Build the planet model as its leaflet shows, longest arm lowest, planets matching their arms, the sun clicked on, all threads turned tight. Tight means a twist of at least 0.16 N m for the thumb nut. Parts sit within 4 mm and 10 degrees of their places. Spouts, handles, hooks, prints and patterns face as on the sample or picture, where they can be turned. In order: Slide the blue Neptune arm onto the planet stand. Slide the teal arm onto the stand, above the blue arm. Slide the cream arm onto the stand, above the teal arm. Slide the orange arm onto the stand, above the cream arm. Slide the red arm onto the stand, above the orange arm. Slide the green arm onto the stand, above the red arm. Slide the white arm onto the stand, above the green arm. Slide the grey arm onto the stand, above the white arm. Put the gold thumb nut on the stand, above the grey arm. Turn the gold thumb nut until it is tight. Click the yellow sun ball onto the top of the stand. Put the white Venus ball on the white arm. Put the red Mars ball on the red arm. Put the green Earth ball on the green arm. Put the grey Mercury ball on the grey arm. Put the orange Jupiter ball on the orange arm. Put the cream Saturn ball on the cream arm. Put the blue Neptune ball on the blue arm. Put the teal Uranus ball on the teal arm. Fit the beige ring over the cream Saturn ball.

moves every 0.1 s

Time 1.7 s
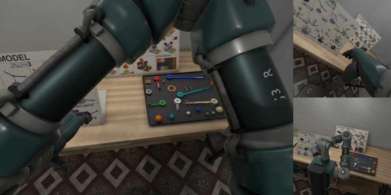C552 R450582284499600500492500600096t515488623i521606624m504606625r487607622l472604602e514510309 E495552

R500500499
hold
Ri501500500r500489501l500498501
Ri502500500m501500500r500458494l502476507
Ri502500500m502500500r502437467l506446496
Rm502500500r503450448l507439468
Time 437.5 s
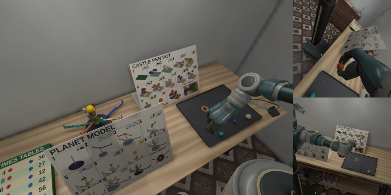C550 R567632325500600501415500448021t515530624i523565625m506566625r490541559l479541553e615551273 E476550

R455461490499492500500
R453463490499492500500
R450465491499491500500
R449467492500491500500
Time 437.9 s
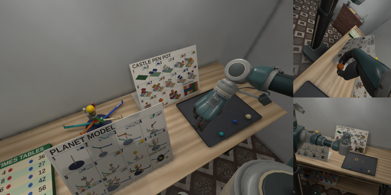C550 R549617321501600500421501438021t515530624i523565625m506566625r491541558l479541553e614551277 E476550

R448470493500492501500
R447471493500492501500
R446473494500492501500
R445474495500492500500
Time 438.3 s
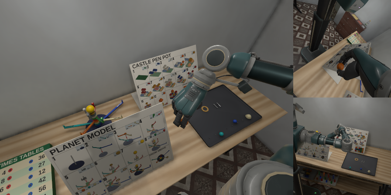C550 R528606318500600500429500430021t515530624i523565625m506566625r491541558l479541553e608553292 E476550

R444476497500493500500
R443478497500493500500
R443480498500493500500
R442481499500493501500
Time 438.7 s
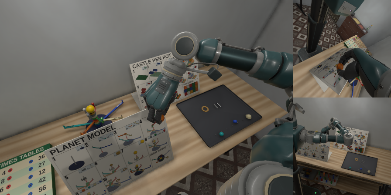C550 R506596317501600500436500423019t515531624i523565625m506565625r491541558l479541553e594555312 E476550

R442484500500494501500
R441486501500494501500
R441488502501494500500
R440490503501494500500
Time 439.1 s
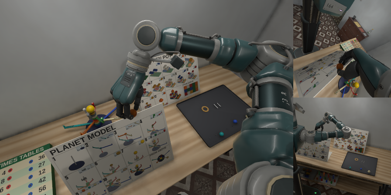C550 R482591318500600500444500417019t515531624i523565625m506565625r491541558l479541553e572555328 E476550

R440493504500495500500
R440496506500496501500
R441500507501496501500
R441504507501496501500
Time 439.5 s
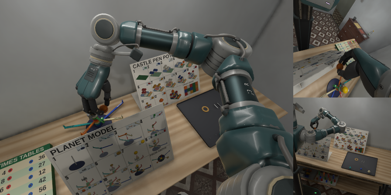C550 R459589321500600500449500414019t515531624i523565625m506565625r491541558l479541553e547555336 E476550

R442510507501496500500
R443516509501496500500
R446523509501497501500
R451531509500497501500e451487494
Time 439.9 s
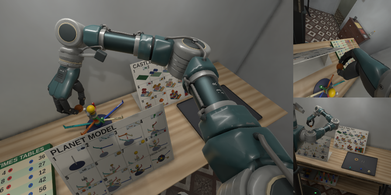C550 R436594324501600500454500411019t515531624i523565625m506565625r491541558l479541553e523558336 E476550

R458540508e458491492
R466546508501499501500e461507491
R475555504501499501500e469530490
R483558504e476531490
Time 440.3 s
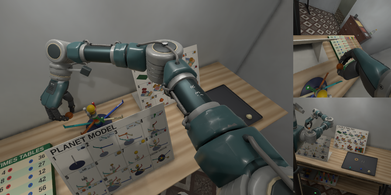C550 R422612327500600499456500410019t515531624i523565625m506565625r491541558l479541553e508559333 E476550

R490558502e482532490
R495557500e487531490
R498547499500499500500e489526490
R499534499e492519491
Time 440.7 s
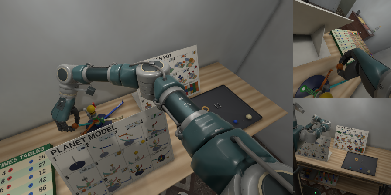C550 R419634328500600500456500410019t515531624i523565625m506565625r491541558l479541553e502571329 E476550

R500520498e494510495
R501509499e498504498
Re499501499
R500499499
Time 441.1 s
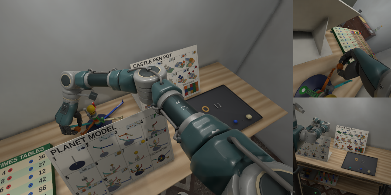C550 R419640328500600500457500410019t515531624i523565625m506565625r491541558l479541553e501574328 E476550

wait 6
R500500498
hold
hold
R501504499t499506499i500498500m500497499r499501500
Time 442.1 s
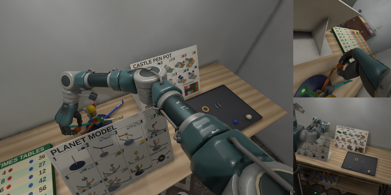C550 R419640328500600500457500410019t515531624i523565625m506565625r491541558l479541553e501574328 E476550

R501508499
R501509499
R500507499
R500506499
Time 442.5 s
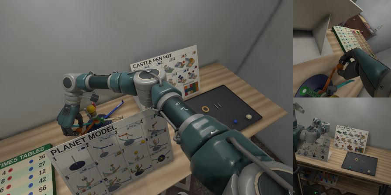C550 R419643328500600500456500410019t514531625i524565625m506565625r490542559l479541553e501576327 E476550

R500505498
R500503498
hold
hold
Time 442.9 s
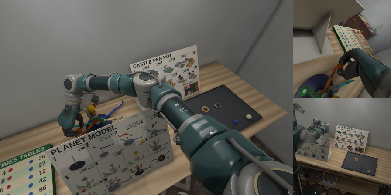C550 R419644328500600500457500410019t514531625i524565625m506565625r490542559l478541553e501577327 E476550

R500503499t502509497i499495499m500495498
R500505499t502514495i499493498m500492497r500501499l500500499
R500507499t502514495r500501498
R500507499t502515496i499492498m500491497l500501498
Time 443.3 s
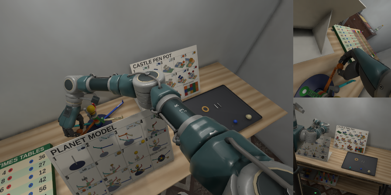C550 R419646328500600500457500410018t514532624i524564625m506565625r490543557l478541552e500577327 E476550

R501507499
R501507499r500501499
hold
R501507500
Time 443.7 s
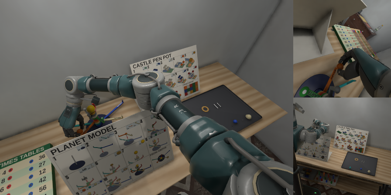C550 R419646329500600499457499410018t514531624i524563625m507565625r490543556l478542551e500578327 E476550

hold
hold
R501503499t501512497i499495499m499494498
R501500499t500504499i500498499m500498499
Rt500499500i500501500m500501500
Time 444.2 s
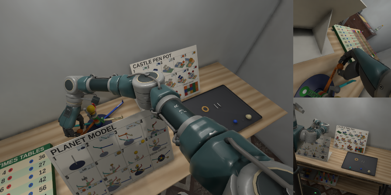C550 R419646329500600499457499410018t514531624i524564625m506565625r490543556l478542551e500578326 E476550

Rt500499500i500501500
Rt500498500i500502500m500502500
Rt500498500i500502500m500503500
Rt500497500i500504500m500504500
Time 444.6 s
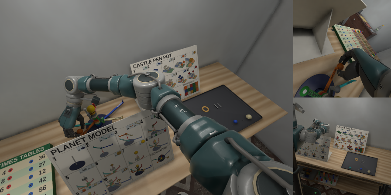C550 R419646328500600500457500410023t514529624i524566625m506567625r490543556l478542551e501578326 E476550

hold
R500499499t500497500i500501500m500501500r500499502l500499501
R500497499t501498500m500499500r500498506l500500503
R500493499r500499504l500499504
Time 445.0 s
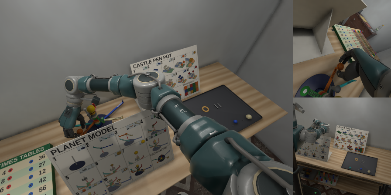C550 R419646328500600500457500410029t514525624i524569625m506570625r490542559l478541552e501578326 E476550

R500484499r500497504l501497504
R500475499r500498504l501498505
R501461501501502500500r500499504e508478509
R504451504501504500500r500501503e513472512
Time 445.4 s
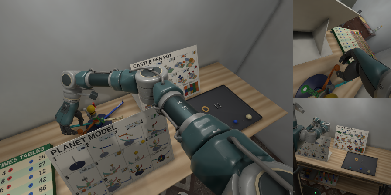C550 R420637329500600500456500410029t515525624i524568625m506569625r490540564l479539558e503573329 E476550

R511447511500508500500l500500501e521470514
R518452518499512500500r500500501e530475513
R524461524500517500500e535480513
R528470526500519500500e539483511
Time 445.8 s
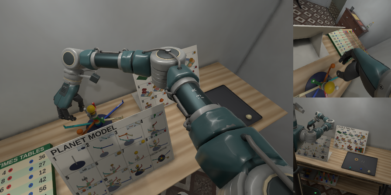C550 R426618336500600500443500418029t515525624i524568625m506569625r490540566l478539559e515562334 E476550

R529479527500520500500l501500501
R529483527500521500500
R529488525500521499500
R530490524500521499500
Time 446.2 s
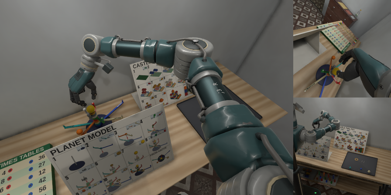C550 R437610347500600500422500438029t515525624i524568625m506569625r490540566l479539560e531557337 E476550

R530493523500520500500e536492500
R530494523500520500500
R530496522500520500500
R530497521500521500500
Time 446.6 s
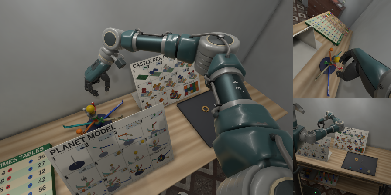C550 R450607356500600500408500462029t515525624i524568625m506569625r490540566l479539560e545554336 E476550

R531498521501521500500
R531499520501520499500e531494493
R531500518500520499500e529494492
R531500517500520500500e528493491
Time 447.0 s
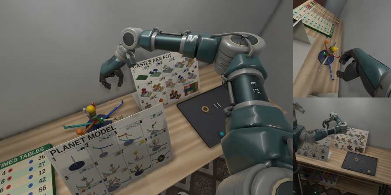C550 R462608365500600500401500489029t515525624i524568625m506569625r490540566l479539560e558553333 E476550

R532501517500521500500
R533500516501521500500
R533501515501520499500
R533502514500520499500
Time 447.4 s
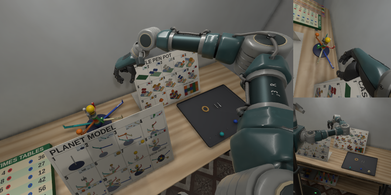C550 R475607372500600500402500518029t515525624i524568625m506569625r490540566l479539560e570550329 E476550

R532503514500520500500
R533503513500520500500
R533503512501521500500e523496486
R533503510501521499500e520495487
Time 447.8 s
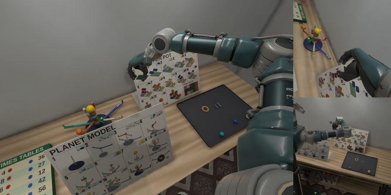C550 R489609378500600500411500545029t515525624i524568625m506569625r490540566l479539560e579550323 E476550

R533503510500520499500e519498487
R534505509500520499500e518502487
R535505509500521500500e518500486
R535505507501521500500
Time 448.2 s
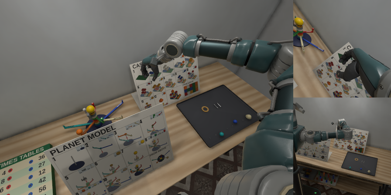C550 R502611383500600500427500568029t515525624i524568625m506569625r490540566l479539560e586549318 E476550

R535504506500520500500
R535505505500520499500
R536506505500521499500
R535506505500521499500
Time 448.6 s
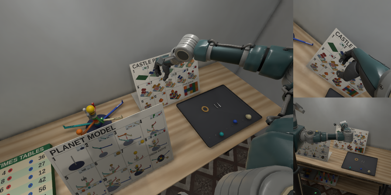C550 R517614386500600500449500586029t515525624i524568625m506569625r490540566l479539560e593550312 E476550

R536506503500520500500
R536506503501520500500
R537507501501520499500
R536506501500521499500
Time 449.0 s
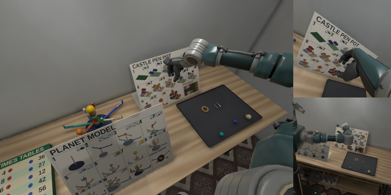C550 R531616387500600500475500597029t515525624i524568625m506569625r490540566l479539560e598552307 E476550

R537507500500521499500
R537507499500520500500
R538507498500520500500
R538507497500520499500
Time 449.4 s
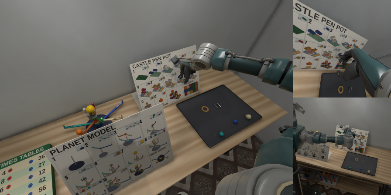C550 R547619388499600500503500600029t515525624i524568625m506569625r490540566l479539560e602553302 E476550

R538508496500521499500
R538508496500521499500
R538508496501520499500
R539509494500520499500
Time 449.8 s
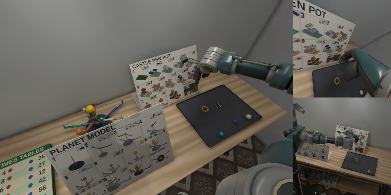C550 R562623387500600500531500595029t515525624i524568625m506569625r490540566l479539560e604554298 E476550

R539509493500521500500
R539509492500521500500
R540509491500520499500
R540509491500520499500
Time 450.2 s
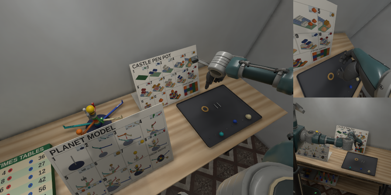C550 R578627384500600500557500582029t515525624i524568625m506569625r490540566l479539560e606555294 E476550

R540510490500520499500
R541511489500521500500
R541511488500521500500
R541511487500521499500
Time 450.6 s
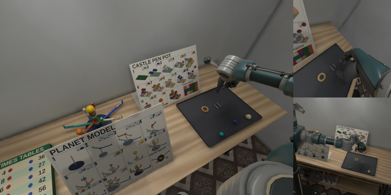C550 R595632381499600500578501563029t515525624i524568625m506569625r490540566l479539560e608555292 E476550

R541511486500520499500
R541512485500520499500
R542512484500520499500
R542513484500520499500
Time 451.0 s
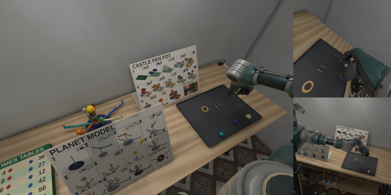C550 R611637375500600500592500539029t515525624i524568625m506569625r490540566l479539560e608555290 E476550

R543514483501521500500
R542516482501521500500
R543517481500520499500
R542520481500519499500
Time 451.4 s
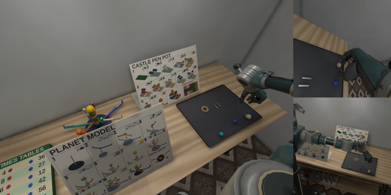C550 R629644369500600500599500511029t515525624i524568625m506569625r490540566l479539560e608556291 E476550

R538522482500518499500
R531524484500515500500e490506518
R519523490500509500500e489506519
R509519495500504499500
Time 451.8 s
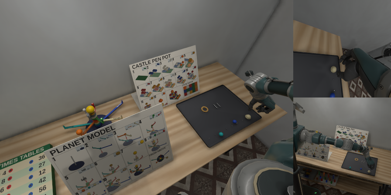C550 R641655363499600500600501491029t515525624i524568625m506569625r490540566l479539560e605558296 E476550

R502510498
R500503497500501500500
hold
R499499498
